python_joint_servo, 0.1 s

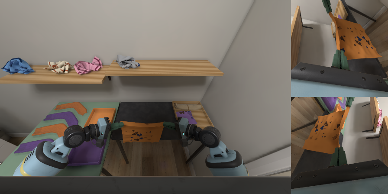R joints 8 21 -11 125 56 -60 -121, 409 -112 204, 53 74 -42, 26 33 91, 2. L joints 14 44 -24 125 64 -41 -113, 406 136 205, 51 -75 -43, -24 35 -90, 2. Torso joints 508. Base. Head 0 42. Camera 110 0 680, 74 0 -67, 0 -100 0
right.servo_j([0.137, 0.370, -0.187, 2.187, 0.973, -1.046, -2.113])
right.gripper.move(0.002)
left.servo_j([0.237, 0.770, -0.414, 2.180, 1.110, -0.718, -1.968])
left.gripper.move(0.002)
torso.move(0.508)
base.move(0.000, 0.000, 0.000)
head.move(0.001, 0.733)

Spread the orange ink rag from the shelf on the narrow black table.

right.servo_j([0.176, 0.341, -0.197, 2.120, 0.937, -1.049, -2.116])
right.gripper.move(0.003)
left.servo_j([0.283, 0.729, -0.442, 2.111, 1.075, -0.733, -1.964])
left.gripper.move(0.003)
